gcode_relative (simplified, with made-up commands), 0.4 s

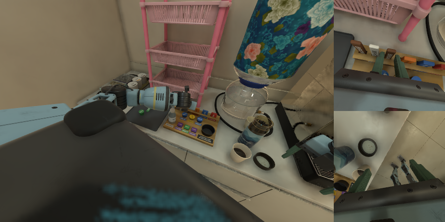R 450 -216 162, 0 0 -100, -56 -83 0, 100. L 599 287 70, 69 15 -71, 22 -98 0, 26. Base. Head 39 43. Camera 72 52 549, 57 45 -68, 62 -78 0

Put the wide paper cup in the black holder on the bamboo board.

T2 G91 G1 X-2.2 Y-0.6 Z28.9 A-0.1 B0.5 C-0.3 S26.1
